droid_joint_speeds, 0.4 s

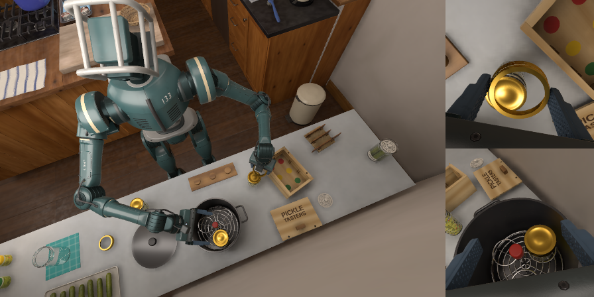R joints 62 27 -69 87 -103 44 -15, 564 27 241, 33 71 -62, 91 -42 0, 100. L joints 13 49 -14 110 -127 105 158, 389 350 145, 1 0 -100, 74 67 0, 72. Torso joints 485. Base. Camera 670 119 1130, -42 9 -90, 35 93 -7

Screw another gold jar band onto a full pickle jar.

[0.00, 0.00, 0.00, 0.00, 0.00, 0.00, 0.00, 0.09, 0.00, 0.00, 0.00, 0.00, 0.00, 0.00, 0.00, 0.46, 0.000, 0.000, -0.013, 0.000]
